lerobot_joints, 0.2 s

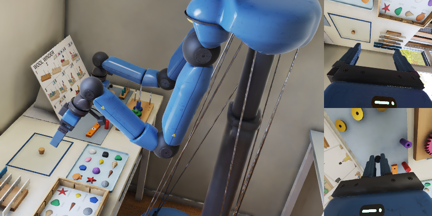R joints 5 16 82 0 -97 -86, 534 -253 74, 1 0 -100, -99 15 -1, 17. L joints 13 2 129 6 -106 -10, 482 285 248, 43 0 -90, 0 100 0, 94. Torso joints 706. Base. Camera 31 1371 1071, 10 -86 -50, -97 -20 15
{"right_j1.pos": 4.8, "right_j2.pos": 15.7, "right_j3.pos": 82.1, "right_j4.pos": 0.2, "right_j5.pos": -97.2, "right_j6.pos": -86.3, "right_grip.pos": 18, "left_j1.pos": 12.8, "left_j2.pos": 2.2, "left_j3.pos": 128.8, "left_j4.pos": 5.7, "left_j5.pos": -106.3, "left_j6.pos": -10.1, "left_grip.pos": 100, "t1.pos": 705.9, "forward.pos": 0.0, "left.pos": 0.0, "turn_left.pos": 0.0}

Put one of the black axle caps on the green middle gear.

{"right_j1.pos": 6.9, "right_j2.pos": 8.8, "right_j3.pos": 93.3, "right_j4.pos": 0.0, "right_j5.pos": -102.2, "right_j6.pos": -82.5, "right_grip.pos": 0, "left_j1.pos": 12.8, "left_j2.pos": 2.2, "left_j3.pos": 128.9, "left_j4.pos": 5.6, "left_j5.pos": -106.3, "left_j6.pos": -10.1, "left_grip.pos": 100, "t1.pos": 706.0, "forward.pos": 0.0, "left.pos": 0.0, "turn_left.pos": 0.0}
